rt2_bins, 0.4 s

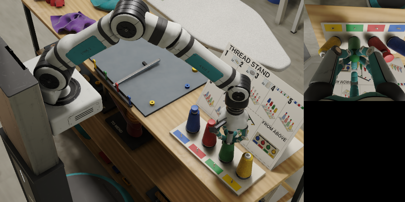R 471 -443 982, 1 0 -100, 78 62 0, 20, tips 0 -18 145, 18 -6 145, 10 15 146, -11 14 145, -17 -5 145. Base. Camera -344 -1069 2259, 41 54 -74, 80 -60 0

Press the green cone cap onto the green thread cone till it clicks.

0 129 127 134 128 128 128 232 128 123 133 135 126 136 132 134 136 124 133 136 122 126 135 128 128 128
